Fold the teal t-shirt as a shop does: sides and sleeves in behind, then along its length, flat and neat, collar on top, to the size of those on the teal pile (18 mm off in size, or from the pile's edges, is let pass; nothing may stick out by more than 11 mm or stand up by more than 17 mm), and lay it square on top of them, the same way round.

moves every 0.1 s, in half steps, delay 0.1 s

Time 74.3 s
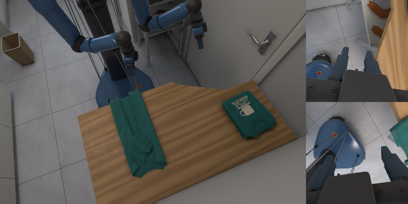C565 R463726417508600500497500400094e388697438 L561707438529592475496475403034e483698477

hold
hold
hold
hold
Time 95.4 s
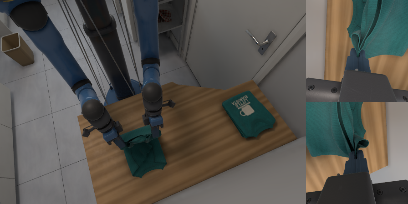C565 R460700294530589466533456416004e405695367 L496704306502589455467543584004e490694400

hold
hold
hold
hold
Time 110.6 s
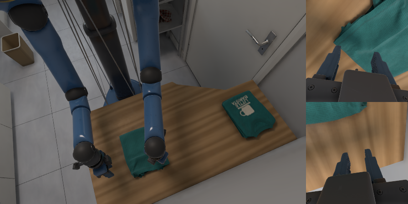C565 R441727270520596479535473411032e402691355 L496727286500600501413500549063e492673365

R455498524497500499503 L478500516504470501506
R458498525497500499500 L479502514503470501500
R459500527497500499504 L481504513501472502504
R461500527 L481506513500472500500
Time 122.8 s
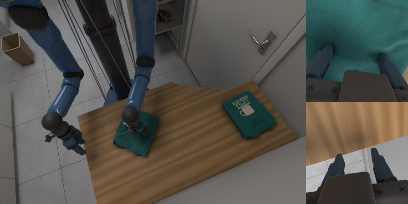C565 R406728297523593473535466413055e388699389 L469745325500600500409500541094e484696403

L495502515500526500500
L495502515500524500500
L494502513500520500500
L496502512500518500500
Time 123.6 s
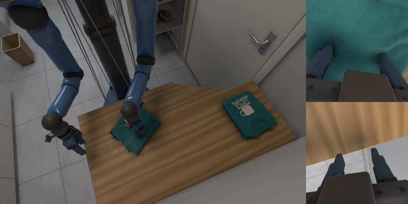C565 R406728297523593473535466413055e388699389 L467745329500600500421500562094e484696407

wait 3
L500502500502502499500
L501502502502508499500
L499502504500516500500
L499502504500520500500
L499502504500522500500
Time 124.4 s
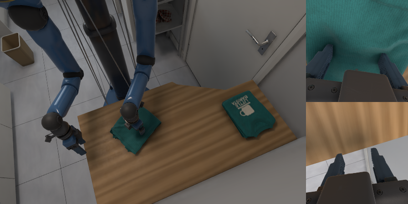C565 R406728297523593473535466413055e388699389 L467745329500600500425500566094e484696407

L499502504499524498500
L499502504499524498500
L499500504500526500500
L499500504500528500500
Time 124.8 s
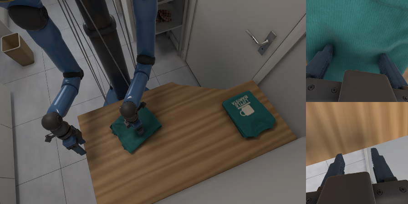C565 R406728297523593473535466413055e388699389 L467745330500600500437500578094e484697408

L499502504500528500500
L499502504500530500500
L499500504500532500500
L498502507500532500500
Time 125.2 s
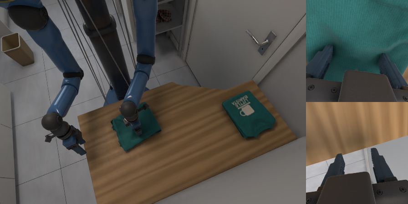C565 R406728297523593473535466413055e388699389 L467745331500600500458500591094e484697409

L498502507498532501500
L500502506498534501500
L499500504500536500500
L499500504500536500500
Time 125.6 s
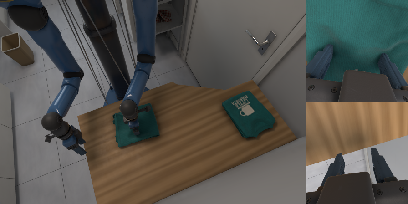C565 R406728297523593473535466413055e388699389 L467745333500600500482500598094e484697410

L498500505500534500500
L498502505500534500500
L500502506500536500500
L500502506500536500500
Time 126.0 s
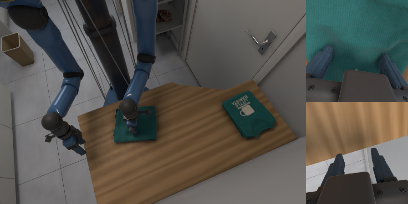C565 R406728297523593473535466413055e388699389 L466745334500600500508500600094e484697411

L498502507500536500500
L498502507500536500500
L500500506500536500500
L499500504498536501500
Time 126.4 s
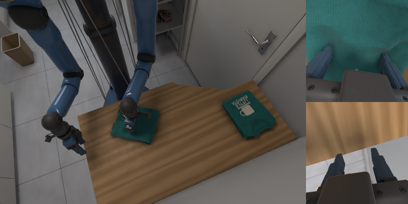C565 R406728297523593473535466413055e388699389 L466745335500600500534500594094e485698412

L499502504498534501500
L500502506500534500500
L500502506500532500500
L499502504500532500500
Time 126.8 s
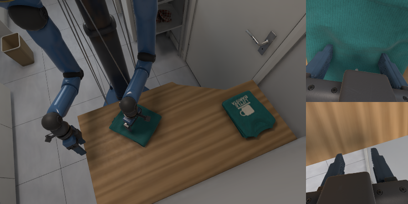C565 R406728297523593473535466413055e388699389 L466745337500600500557500582094e485698414

L499502504500532500500
L499500504500530500500
L499500504500528500500
L499502504500528500500
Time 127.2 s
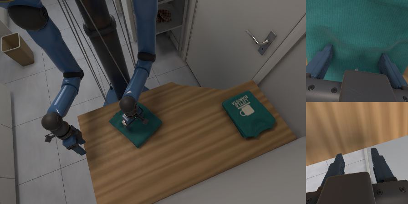C565 R406728297523593473535466413055e388699389 L466745337500600500573500569094e485698414

L499502504500526500500
L499502504500526500500
L499500504500524500500
L499500504500522500500
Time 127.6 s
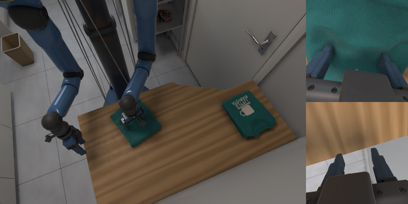C565 R406728297523593473535466413055e388699389 L466745338501600500586499551094e485698415

L499502504501522502500
L499502503501520502500
L501502502498512501500
hold
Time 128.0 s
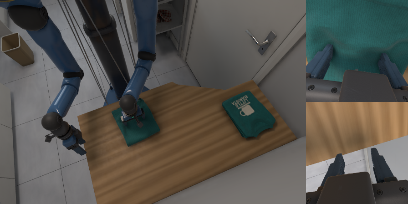C565 R406728297523593473535466413055e388699389 L465745339500600500593500537094e485698416

L500502500500500500500
hold
hold
hold
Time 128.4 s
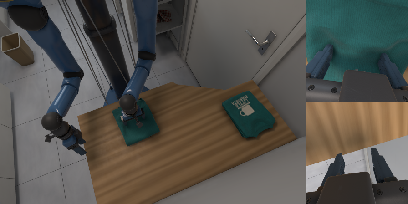C565 R406728297523593473535466413055e388699389 L466745339500600500593500537094e485698416

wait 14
L499502503
L497502510
L495502515500502500500
L494502519
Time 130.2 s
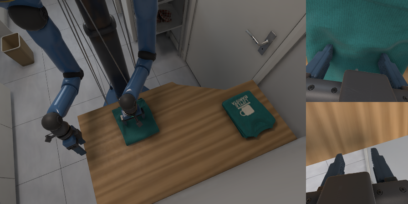C565 R406728297523593473535466413055e388699389 L465745340500600500593500537094e485698417

L492502524
L490502527
L491502529501502502500
L492502530
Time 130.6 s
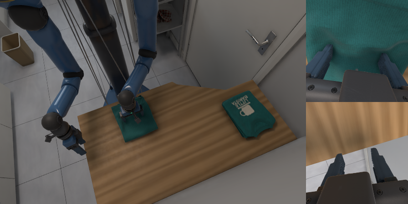C565 R406728297523593473535466413055e388699389 L463745345500600500593500536094e486699420

L491502529
L490502531
L489502529500502500500
L491502529
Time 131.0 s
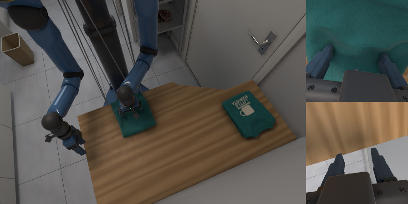C565 R406728297523593473535466413055e388699389 L461745352500600500594500534094e488699427

L492500526
L492502524
L492504520
L495502515501502502500
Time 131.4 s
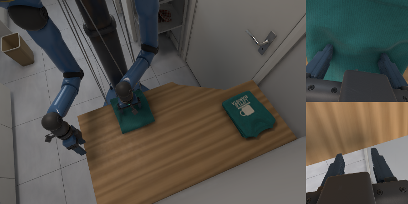C565 R406728297523593473535466413055e388699389 L459745357500600499594500534094e489699430

L498502511
hold
hold
hold
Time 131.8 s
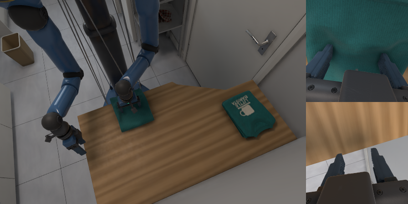C565 R406728297523593473535466413055e388699389 L459745358500600500595500532094e490699431

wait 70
R505500502497500499500 L500494500
R508498504495500498500 L500486500
R510498505495500498500 L500482500
R513498506493500498500 L499480498500498500500
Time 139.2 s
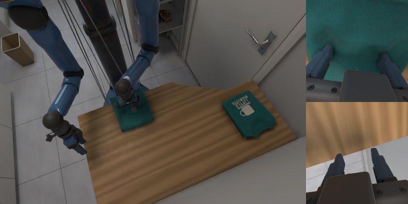C565 R407728298525592470534463414055e388699391 L459743358500600500595500533094e490699431

R513498508492500496500 L501480497
R513498508492500496500 L503480497496496501500
R515498507490500497500 L504482494492494503500
R519498510490502497500 L506486494491492505497
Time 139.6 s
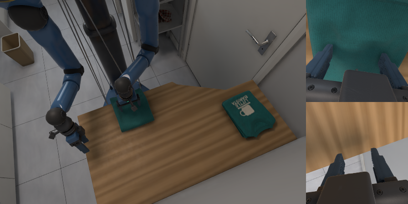C565 R410728300527590464533457416055e387699396 L460739358499600497594502535094e490699431

R519498510490502497500 L506490494489488506500
R519496510488500496500 L507494491487486507495
R520496510488500496500 L509494490486486507500
R521498512488500496500 L509494490484484508500
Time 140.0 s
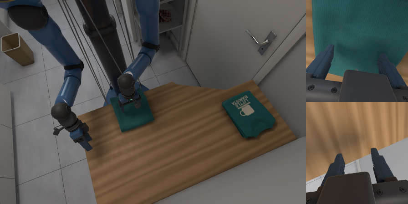C565 R415727302529586457531449420055e386698403 L461737356494599487589511544089e491699436

R524498513488500496500 L511494490482482509500
R524496513487500494500 L513494489480482509496
R524496513487502494500 L513492489480482509500
R524496515485502495500 L512490487480480509497
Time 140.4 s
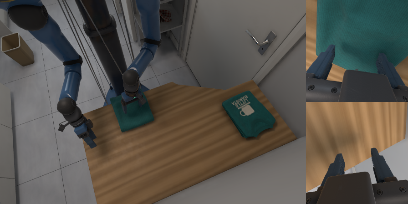C565 R420727305531580449529441425055e383697411 L464735353490596472581524553085e493698444

R524496515485500495500 L514490486478480510500
R524496515485500495500 L516492486476480511500
R526496514485500495500 L516492486476478511500
R526494514485500495500 L516490486476478511495
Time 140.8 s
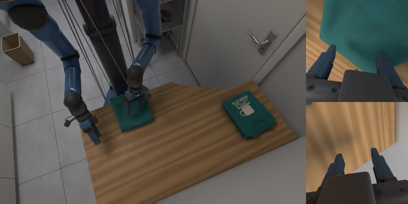C565 R425726308534572440526431432055e378695417 L467734350489588455570540560082e495696452

R526496514485500495500 L516488486477478512500
R527496516485500495500 L516488486477478512497
R527496516485502493500 L519490487476476511500
R526496514485502495500 L519490487476476511500
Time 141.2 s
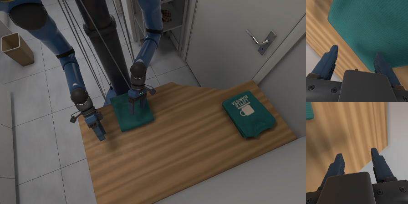C565 R431725311536565433523424439055e373693420 L471731347490579440556554562074e496694458

R526496514485500495500 L519490487476478511500
R526494514485500495500 L519488487476478511495
R526494514485502495500 L519488487476478511500
R527496516485502495500 L519488487476478511500
